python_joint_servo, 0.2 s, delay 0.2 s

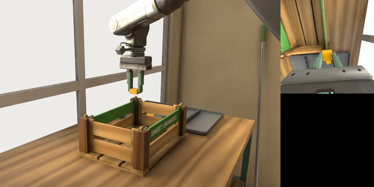R joints -20 60 46 0 74 -109, 723 168 152, 0 0 -100, 78 62 0, 31. Torso joints 484. Base. Camera -106 479 331, 91 -36 -22, -37 -93 2
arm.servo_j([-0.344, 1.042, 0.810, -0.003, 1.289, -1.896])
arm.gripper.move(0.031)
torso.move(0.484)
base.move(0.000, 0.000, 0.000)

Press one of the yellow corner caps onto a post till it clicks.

arm.servo_j([-0.341, 1.044, 0.815, 0.002, 1.275, -1.900])
arm.gripper.move(0.001)
